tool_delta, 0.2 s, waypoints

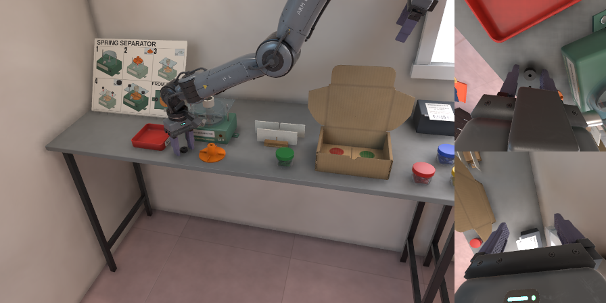R 512 362 1120, -22 94 26, 34 -17 92, 94. L -198 682 1014, 0 100 0, 80 0 60, 46. Base. Camera 697, -4 57 82, 100 7 0

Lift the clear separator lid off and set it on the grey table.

L500500500500500500507 B500500500
